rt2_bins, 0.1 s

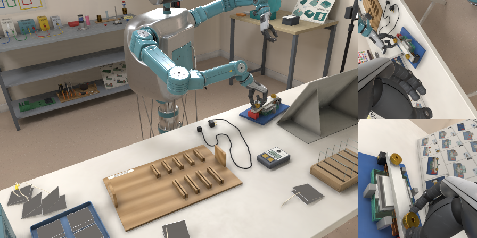R 560 -66 71, 0 0 -100, 88 48 0, 9, tips 10 30 124, 21 64 125, 6 44 69. L 496 368 271, 61 29 -73, 0 93 36, 22, tips 15 -28 124, 24 -65 125, 7 -66 125. Base. Camera 959 -1382 785, -47 73 -50, 86 51 -6

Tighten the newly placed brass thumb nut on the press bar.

0 128 128 128 128 128 128 255 128 128 128 128 128 128 128 128 128 128 128 128 128 128 128 197 128 128 128 128 128 128 128 128 128 128 128 128
